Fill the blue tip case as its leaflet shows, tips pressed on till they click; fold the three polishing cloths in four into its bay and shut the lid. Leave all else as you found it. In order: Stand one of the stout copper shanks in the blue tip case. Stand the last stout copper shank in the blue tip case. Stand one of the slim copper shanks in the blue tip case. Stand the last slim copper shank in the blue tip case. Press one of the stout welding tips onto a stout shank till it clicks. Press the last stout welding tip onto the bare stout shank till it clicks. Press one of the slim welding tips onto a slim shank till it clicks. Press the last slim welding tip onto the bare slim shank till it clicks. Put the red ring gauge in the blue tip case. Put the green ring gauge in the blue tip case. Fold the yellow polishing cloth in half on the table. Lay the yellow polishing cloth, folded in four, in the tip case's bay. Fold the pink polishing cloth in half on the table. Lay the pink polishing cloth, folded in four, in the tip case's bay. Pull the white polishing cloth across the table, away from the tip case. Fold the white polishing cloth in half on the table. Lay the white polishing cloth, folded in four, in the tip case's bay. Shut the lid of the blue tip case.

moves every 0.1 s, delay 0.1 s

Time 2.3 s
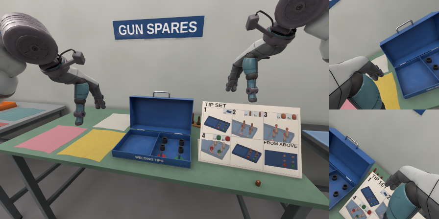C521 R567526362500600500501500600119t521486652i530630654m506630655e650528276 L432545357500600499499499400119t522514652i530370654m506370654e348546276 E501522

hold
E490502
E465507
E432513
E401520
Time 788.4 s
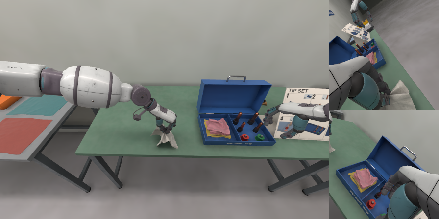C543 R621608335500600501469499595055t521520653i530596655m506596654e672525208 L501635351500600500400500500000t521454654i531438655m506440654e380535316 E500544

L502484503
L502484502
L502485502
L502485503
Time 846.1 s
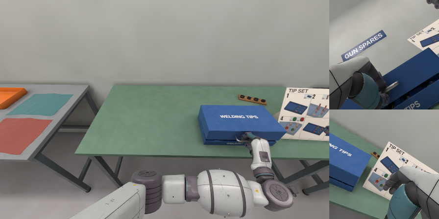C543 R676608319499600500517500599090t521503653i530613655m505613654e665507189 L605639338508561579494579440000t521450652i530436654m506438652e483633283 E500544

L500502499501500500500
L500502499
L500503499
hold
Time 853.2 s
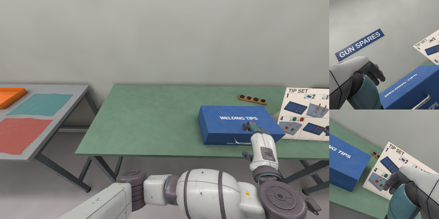C543 R676608319499600500517500599090t521503653i530613655m505613654e665507189 L585613321514575564484566427085t521495654i530389655m505390654e468636285 E500544

L469483501493504502500e477494512
L470485501493504502500e479498506
L472486502494503502500e481498505
L476488501495502501500e484498504
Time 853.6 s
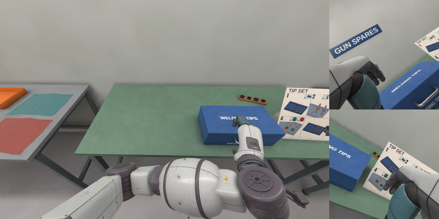C543 R676608319499600500517500599090t521503653i530613655m505613654e665507189 L570606320516582554477557421085t521495654i530389655m505390654e456634291 E500544

L479490501496502501500e486498504
L483493502497502502500
L487495502498502501500
L494497501
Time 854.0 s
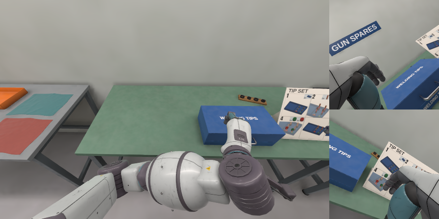C543 R676609319499600500517500599090t521503653i530613655m505613654e665507189 L562603321516585550474552419085t521495654i530389655m505390654e452633292 E500544

L498499500
L500500500
hold
hold
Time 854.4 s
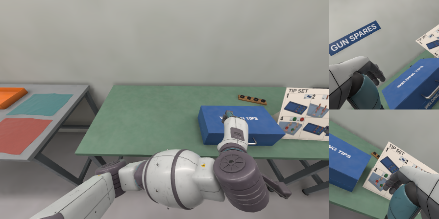C543 R676608319499600500517500599090t521503653i530613655m505613654e665507189 L561602321517586549473552419085t521495654i530389655m505390654e450633292 E500544

hold
hold
hold
hold
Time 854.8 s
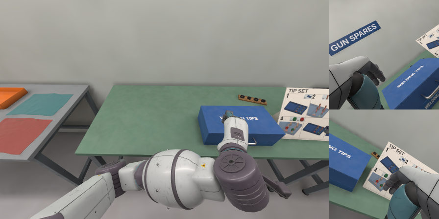C543 R676608319499600500517500599090t521503653i530613655m505613654e665507189 L561602321517586549473552419085t521495654i530389655m505390654e450633292 E500544

hold
hold
hold
hold
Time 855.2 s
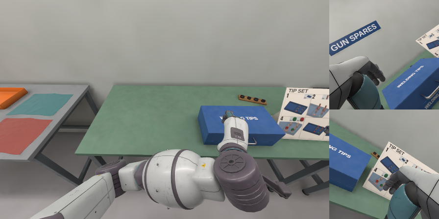C543 R676608319499600500517500599090t521503653i530613655m505613654e665507189 L561602321517586549473552419085t521495654i530389655m505390654e450633292 E500544

done
